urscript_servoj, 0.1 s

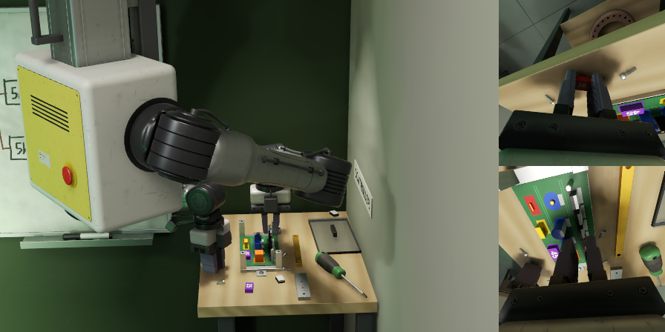R joints 66 -1 -94 72 68 -80 -158, 488 104 72, 0 0 -100, 81 -59 0, 15. L joints 16 30 -55 120 32 -99 -8, 320 111 17, 2 -6 -100, 94 34 0, 19. Torso joints 456. Base. Camera -624 -1296 884, 56 75 -34, 80 -61 -2
servoj([1.1582, -0.0140, -1.6345, 1.2630, 1.1893, -1.4015, -2.7581]) # right
rq_move(215) # right
servoj([0.2823, 0.5263, -0.9571, 2.0988, 0.5518, -1.7214, -0.1370]) # left
rq_move(203) # left
set_torso([0.456])
set_base([0.000, 0.000, 0.0000])

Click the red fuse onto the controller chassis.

servoj([0.2775, 0.5326, -0.9569, 2.0987, 0.5497, -1.7143, -0.1392]) # left
rq_move(219) # left
set_base([0.000, 0.000, 0.0001])
